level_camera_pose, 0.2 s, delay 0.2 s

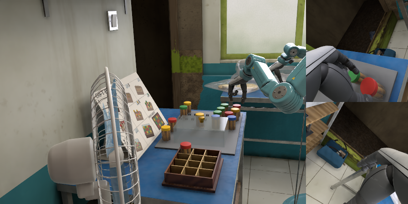R 680 431 1720, 5 100 -2, -91 6 41, 96, tips 15 -12 123, 21 106 124, 4 106 125. L 391 421 1416, 0 100 0, 62 0 -78, 33, tips 15 -14 124, 15 -80 125, 6 -44 74. Base. Camera 1300, -2 28 96, 100 6 0
R670608680505600498409506541096t500500500i500500500m500500500 L598605604500600500562500422033t500500500i500500500m500500500 B500500500

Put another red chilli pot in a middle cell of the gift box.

L598611604500600500562500422025t501495500i500505500
